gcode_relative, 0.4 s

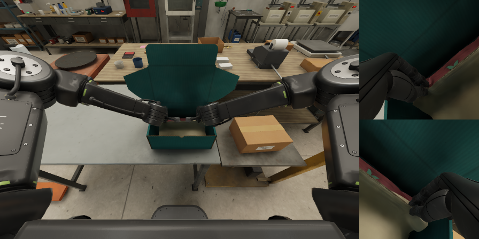R 522 -96 109, 9 0 -100, 100 0 9, 0, tips 13 32 105, 21 40 105, 5 40 105, -8 36 47, -18 35 43. L 521 75 109, 9 0 -100, -100 -1 -9, 0, tips 12 -33 104, 20 -41 105, 5 -42 105, -9 -36 47, -18 -35 42. Base. Head 0 50. Camera 132 0 578, 64 0 -77, 0 -100 0

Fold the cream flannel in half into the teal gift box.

T1 G91 G1 X23.6 Y0.4 Z-17.9 A0.0 B-2.0 C0.0 S0.0
T2 G91 G1 X23.2 Y0.9 Z-17.9 A0.1 B-2.5 C0.0 S0.0
